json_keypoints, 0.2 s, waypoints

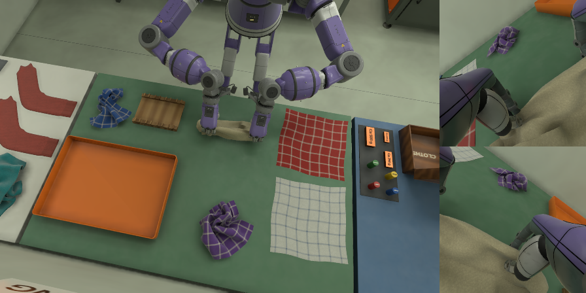R 544 -78 37, 0 3 -100, 100 0 0, 0, tips 16 37 122, 21 54 124, 3 47 125, -13 47 122. L 544 87 37, 0 -3 -100, -100 0 0, 0, tips 16 -32 123, 21 -45 124, 4 -44 124, -13 -47 122. Base. Camera 992 16 971, -37 -5 -93, -18 98 2
{"right": {"points": [544.2, -81.9, 156.5, 533.7, -78.1, 36.6, 553.7, -78.1, 36.6], "thumb": [16.1, 36.9, 122.4], "index": [20.8, 53.8, 123.6], "middle": [3.1, 46.8, 125.4], "ring": [-12.7, 46.5, 121.8]}, "left": {"points": [544.1, 91.1, 157.2, 534.1, 87.2, 37.3, 554.1, 87.2, 37.3], "thumb": [15.8, -32.1, 123.4], "index": [20.6, -45.4, 123.9], "middle": [4.2, -44.4, 124.0], "ring": [-12.7, -46.5, 121.9]}, "base": [0.0, 0.0, 0.000]}

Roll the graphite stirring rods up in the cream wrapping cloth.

{"right": {"points": [543.6, -81.4, 147.3, 532.9, -77.6, 27.4, 552.9, -77.6, 27.3], "thumb": [15.6, 38.0, 122.3], "middle": [4.1, 42.9, 123.8], "ring": [-12.7, 47.0, 121.7]}, "left": {"points": [544.2, 91.1, 153.4, 534.1, 87.2, 33.5, 554.1, 87.2, 33.4], "thumb": [16.5, -43.4, 119.7], "index": [19.6, -38.1, 120.2], "middle": [4.7, -42.0, 123.2], "ring": [-12.6, -46.4, 121.9]}, "base": [0.0, 0.1, 0.000]}
